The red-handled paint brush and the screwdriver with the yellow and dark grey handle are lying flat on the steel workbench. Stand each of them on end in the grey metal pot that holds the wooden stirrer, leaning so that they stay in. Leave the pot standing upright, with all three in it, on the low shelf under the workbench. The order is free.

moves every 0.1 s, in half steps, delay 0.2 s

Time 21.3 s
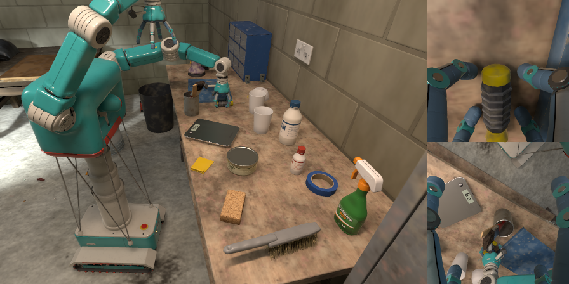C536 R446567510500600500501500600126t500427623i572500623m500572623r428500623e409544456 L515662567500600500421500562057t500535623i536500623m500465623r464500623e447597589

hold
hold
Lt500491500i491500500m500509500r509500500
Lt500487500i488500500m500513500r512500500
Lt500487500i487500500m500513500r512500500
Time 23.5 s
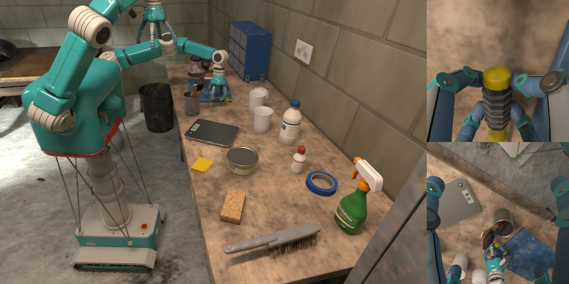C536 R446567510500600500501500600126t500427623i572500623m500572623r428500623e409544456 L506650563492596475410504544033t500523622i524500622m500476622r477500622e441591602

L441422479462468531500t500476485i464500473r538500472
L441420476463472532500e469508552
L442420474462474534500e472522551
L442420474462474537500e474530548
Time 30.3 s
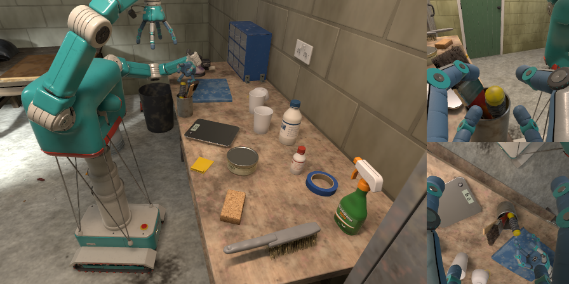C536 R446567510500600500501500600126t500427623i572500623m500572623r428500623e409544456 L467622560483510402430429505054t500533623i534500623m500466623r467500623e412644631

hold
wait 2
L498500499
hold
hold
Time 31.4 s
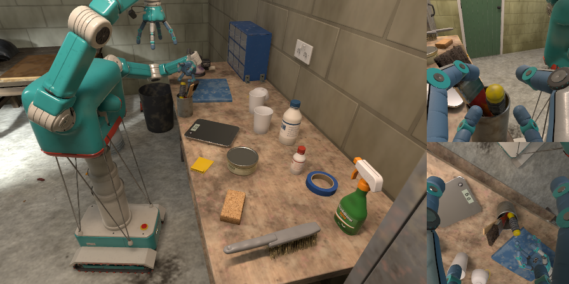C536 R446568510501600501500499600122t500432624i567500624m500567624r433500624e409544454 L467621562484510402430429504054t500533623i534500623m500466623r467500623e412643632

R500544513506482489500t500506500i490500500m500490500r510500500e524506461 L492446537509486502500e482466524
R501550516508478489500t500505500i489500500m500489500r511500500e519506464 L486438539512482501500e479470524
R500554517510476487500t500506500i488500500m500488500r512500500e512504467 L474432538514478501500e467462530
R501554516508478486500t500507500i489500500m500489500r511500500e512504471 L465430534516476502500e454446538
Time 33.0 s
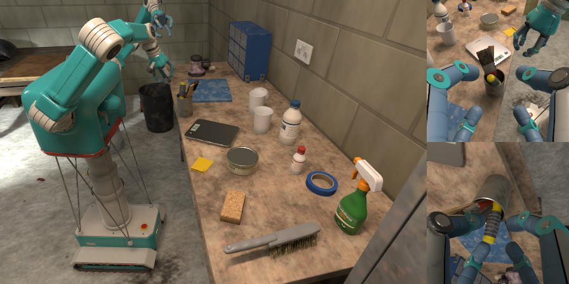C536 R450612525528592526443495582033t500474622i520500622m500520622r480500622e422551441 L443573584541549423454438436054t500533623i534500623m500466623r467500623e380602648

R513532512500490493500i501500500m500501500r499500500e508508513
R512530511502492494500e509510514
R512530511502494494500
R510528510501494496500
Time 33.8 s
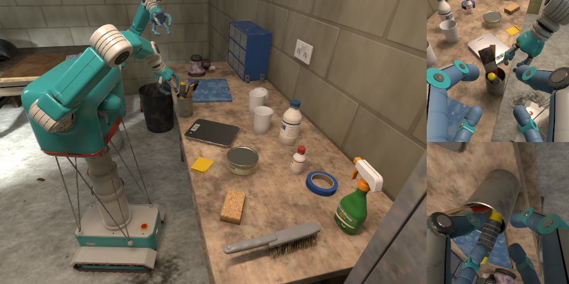C536 R455627531534588532432499574038t500474623i526500623m500526623r474500623e426556446 L443572585542550424456439435054t500533623i534500623m500466623r467500623e380601648

R504518505
R505516504
R503516502
R502512504e498502509
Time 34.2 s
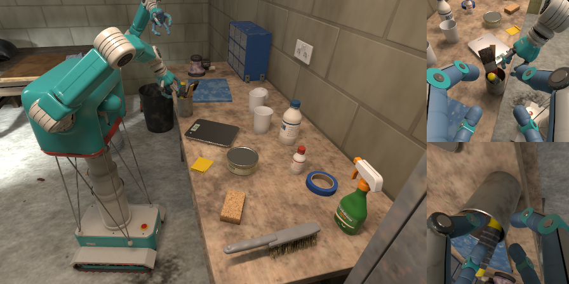C536 R456632532534589532432500573038t500474623i526500623m500526623r474500623e428558449 L443572585542550424455439435054t500533623i534500623m500466623r467500623e380601648

R500508503
R499502502
R500500500
hold
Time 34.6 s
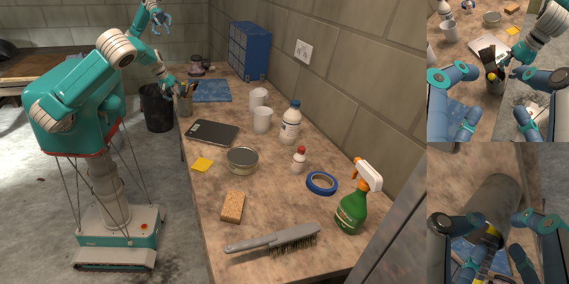C536 R457635533534589532432500573038t500474623i526500623m500526623r474500623e428559450 L443572585542550424455439435054t500533623i534500623m500466623r467500623e380601648

hold
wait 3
R498496499
R498494499
hold
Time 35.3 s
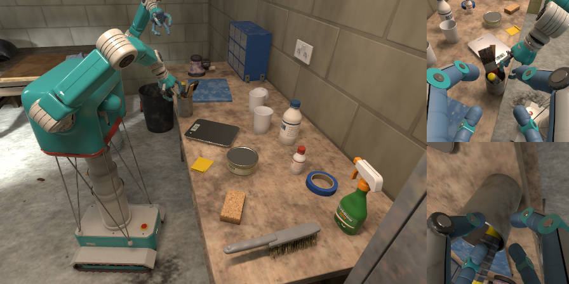C536 R457635533534589532432500573038t500474623i526500623m500526623r474500623e428559450 L443572585542550424455439435054t500533623i534500623m500466623r467500623e380601648

hold
hold
R500502500501498498500
R502506501
R503512502500498500500
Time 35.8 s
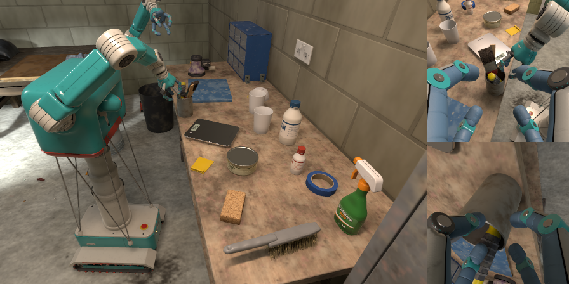C536 R457635533534588532432500573038t500474623i526500623m500526623r474500623e428559450 L443572585542550424455439435054t500533623i534500623m500466623r467500623e380601648

R503516502500498500500
R502518501
R500518500500498500500
R500518500
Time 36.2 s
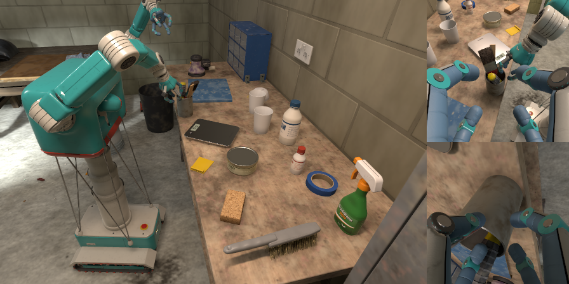C536 R458639533534588533431500572038t500474623i526500623m500526623r474500623e429561451 L443572585542550424455439435054t500533623i534500623m500466623r467500623e380601648

R500518500
R497518500
R497516500
R500510500
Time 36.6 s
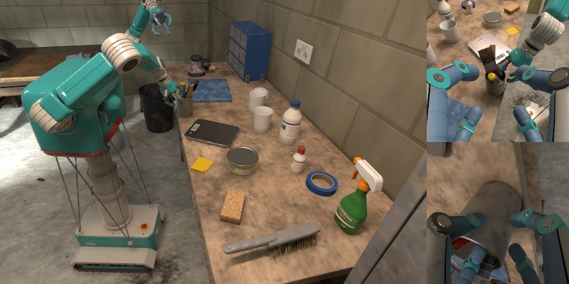C536 R459643534534588533430500572038t500474623i526500623m500526623r474500623e430563452 L443572585542550424455439435054t500533623i534500623m500466623r467500623e380601648

R500506500e495498506
Re495496506
hold
hold
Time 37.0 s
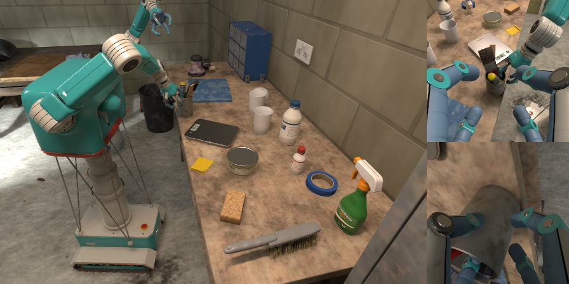C536 R459645534534588533430500572038t500474623i526500623m500526623r474500623e430563453 L443572585542550424455438435054t500533623i534500623m500466623r467500623e380601648

hold
Rt500503501i495500500m500495500r505500500
Rt500511501i488500500m500488500r512500500
Rt500512500i487500500m500487500r513500500
Rt500513499i488500499m500488499r512500499
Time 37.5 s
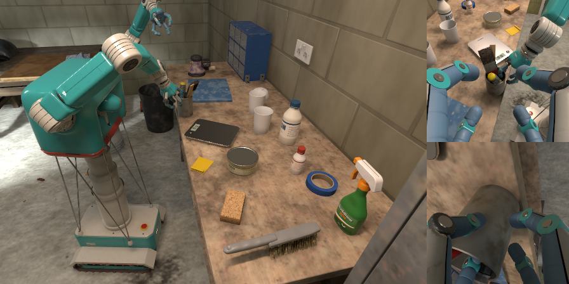C536 R459645534534588533430500572034t500476623i524500623m500524623r476500623e430563453 L443572585542550424455439435054t500533623i534500623m500466623r467500623e380601648

Rt500509496i487500494m500487494r513500494
Rt500516489i476500482m500475482r525500482
Rt500519485i474500478m500471476r531500475
Rt500517487i481500484m500476480
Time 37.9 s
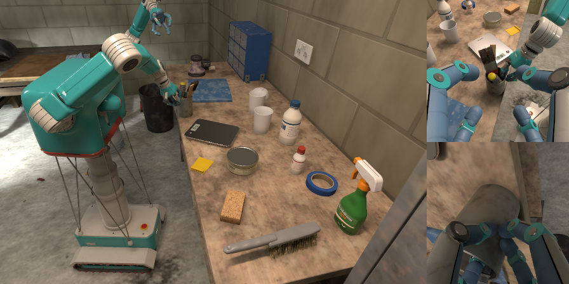C536 R458645534534588533430500572008t500489622i507500620m500511622r486500624e430563453 L442572585542550424455439435054t500533623i534500623m500466623r467500623e380601648

R499496502499500502500t500516489i482500487m500476482r531500476
R499496502498500503500
R499496502498500503500r530500477
R502494501496500505500i482500486
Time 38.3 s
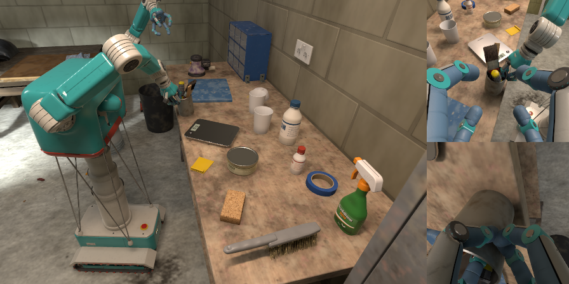C536 R458646534532589531430500572001t500492619i502500616m500507619r488500622e430564454 L443572585542550424455439435054t500533623i534500623m500466623r467500623e380601648

R502494501494500505500
R500496503495500504500
R500496503496500505500
R499496502496500505500
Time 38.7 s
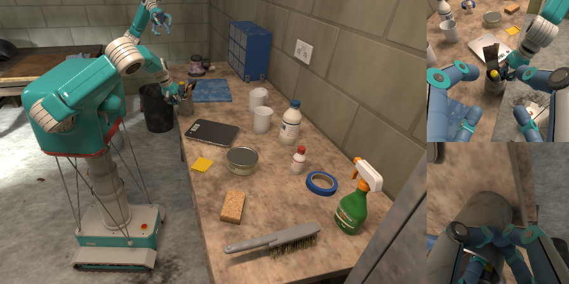C536 R459645534529592528430500572001t500493620i502500616m500507619r488500622e432566454 L443572585542550424455439435054t500533623i534500623m500466623r467500623e380601648

R500496500496500505500
hold
hold
R499498502
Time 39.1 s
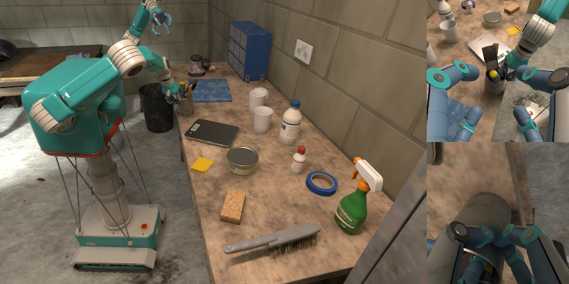C536 R459645534526593525430499572001t500492620i502500616m500507619r488500622e433568455 L443572585542550424455439435054t500533623i534500623m500466623r467500623e380601648

hold
hold
hold
R498494499
R498488499
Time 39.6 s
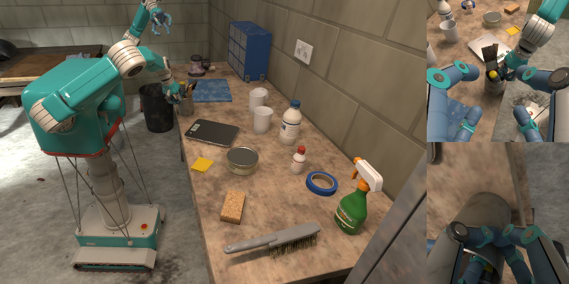C536 R459645534526593525430500572001t500493620i502500616m500507619r488500622e433568455 L443572585542550424455439435054t500533623i534500623m500466623r467500623e380601648

R500480500
R499472502t500518487i479500482m500473478r533500473
R499470502t500521484i476500478m500470473r536500468
R498470499t500523481i474500474m500467468r538500463
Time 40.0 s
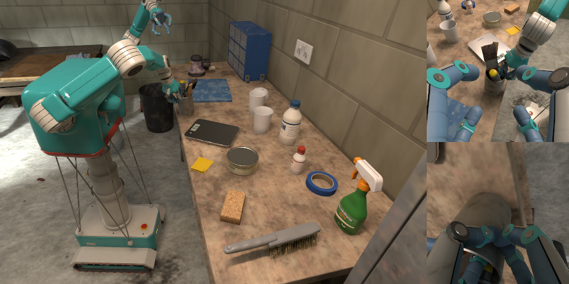C536 R459642534525593525430499572001t500493620i502500616m500507619r488500622e432567454 L443572585542550424455438435054t500533623i534500623m500466623r467500623e380601648

R498476499
R498484499
Rr537500464
R500494500
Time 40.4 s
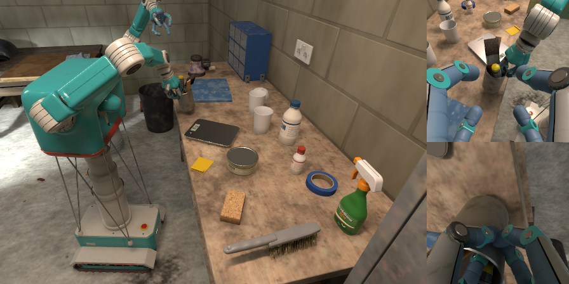C536 R459638534526593525430500572001t500493620i501500616m500507619r489500621e432566453 L443572585542550424455439435054t500533623i534500623m500466623r467500623e380601648

hold
R497496500
R497496498
R493496490
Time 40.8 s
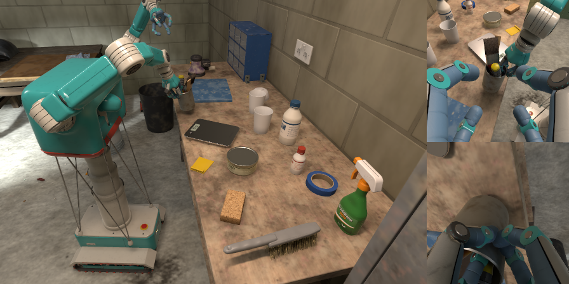C536 R459638534526593525430500572001t500493620i501500616m500507619r489500621e432566453 L443572585542550424455439435054t500533623i534500623m500466623r467500623e380601648

R490496477498500499500e494484485
R480498457497500500500e492478471
R471496438496500502500e491474451
R465496419495498504500e491472436
